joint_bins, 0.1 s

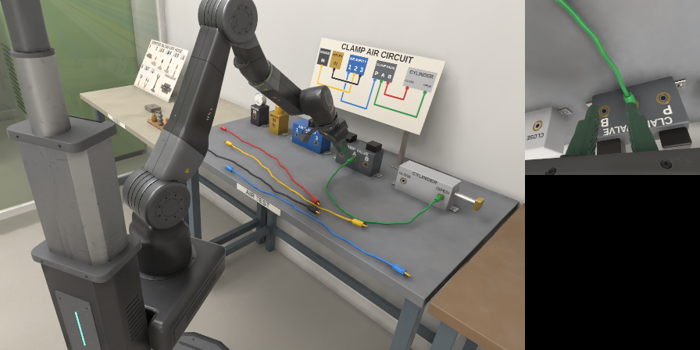R joints 25 36 89 -25 23 38, 577 -353 97, 42 -38 -82, 68 73 1, 29. Torso joints 400. Base. Camera -554 -466 603, 83 28 -48, 34 -94 4

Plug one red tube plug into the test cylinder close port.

127 126 134 110 131 158 66 128 128 128 128
